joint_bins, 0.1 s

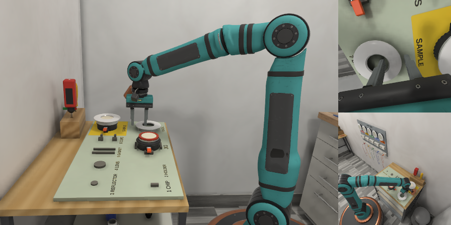R joints 19 0 112 0 67 55, 605 -183 42, 0 0 -100, 96 29 0, 44. Camera 309 818 418, 16 -94 -30, -98 -18 6

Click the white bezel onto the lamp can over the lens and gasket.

128 128 128 128 128 128 65
